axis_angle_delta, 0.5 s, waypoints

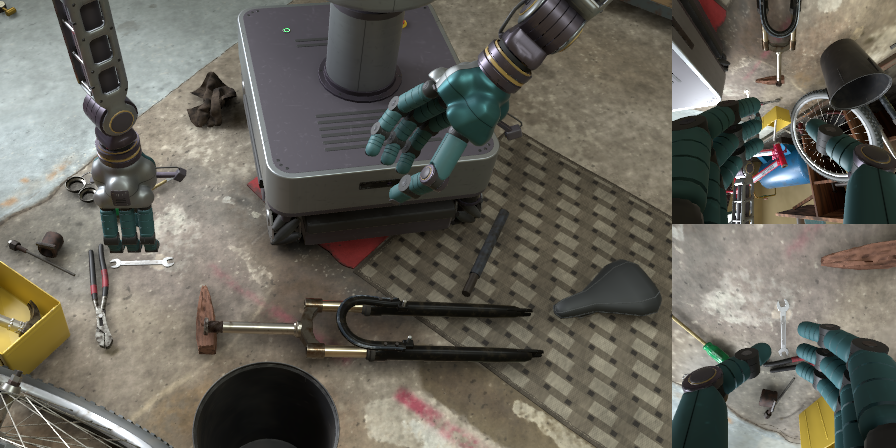R 285 -558 128, 0 0 -100, 99 -12 0, 39, tips 0 -35 231, 37 33 234, 0 32 234, -37 33 235. L 536 -76 502, 2 -58 -81, 99 -11 11, 70, tips 0 50 232, 37 -48 235, 0 -48 235, -37 -47 234. Camera 1372 -420 1402, -62 18 -76, 20 98 7

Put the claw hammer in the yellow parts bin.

right position: -0.1 -0.2 -4.3; gripper: 2.7; thumb: 0.0 0.6 0.0; index: 0.0 -0.7 0.0; middle: 0.0 -0.8 0.0; ring: 0.0 -0.8 0.0
left position: 0.0 0.0 0.0; gripper: 7.0; thumb: 0.0 0.0 0.0; index: 0.0 0.0 0.0; middle: 0.0 0.0 0.0; ring: 0.0 0.0 0.0
